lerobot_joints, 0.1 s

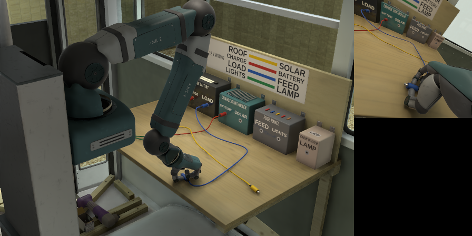R joints 3 73 136 -68 24, 392 8 -4, 10 24 -97, 93 -38 0, 3, tips 17 31 106, 20 55 107, 7 44 67. Torso joints 834. Base. Camera -416 -890 806, 58 68 -44, 76 -65 1
{"j1.pos": 3.3, "j2.pos": 72.6, "j3.pos": 135.5, "j4.pos": -67.8, "j5.pos": 23.9, "grip.pos": 3, "thumb_x.pos": 17.1, "thumb_y.pos": 31.5, "thumb_z.pos": 105.5, "index_x.pos": 20.1, "index_y.pos": 55.0, "index_z.pos": 107.5, "middle_x.pos": 6.6, "middle_y.pos": 43.5, "middle_z.pos": 66.8, "t1.pos": 833.7, "forward.pos": 0.0, "left.pos": 0.0, "turn_left.pos": 0.0}

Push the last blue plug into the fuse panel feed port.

{"j1.pos": 3.9, "j2.pos": 77.3, "j3.pos": 135.1, "j4.pos": -76.6, "j5.pos": 38.2, "grip.pos": 0, "thumb_x.pos": 17.9, "thumb_y.pos": 33.0, "thumb_z.pos": 104.5, "index_x.pos": 20.5, "index_y.pos": 49.1, "index_z.pos": 104.7, "middle_x.pos": 6.6, "middle_y.pos": 43.5, "middle_z.pos": 64.7, "t1.pos": 833.5, "forward.pos": -0.1, "left.pos": 0.0, "turn_left.pos": 0.0}
